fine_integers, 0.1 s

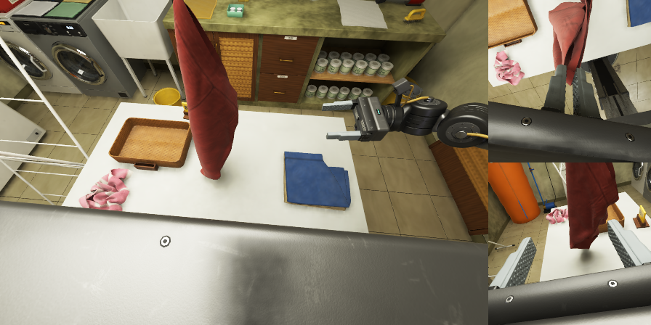R 456 -194 446, 0 99 -17, 100 0 0, 88. L 512 148 692, 0 0 -100, -51 -86 0, 10. Base. Head 5 62. Camera 115 5 816, 47 4 -88, 9 -100 0
45580,-19375,44622,-13325,-13359,-11242,8792,51248,14754,69191,30306,-8259,-37,1020,0,0,0,858,10831

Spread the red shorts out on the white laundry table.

45576,-19297,45113,-13151,-13153,-11346,8792,51129,14591,69489,29519,-10750,-29,505,8,0,1,844,10827
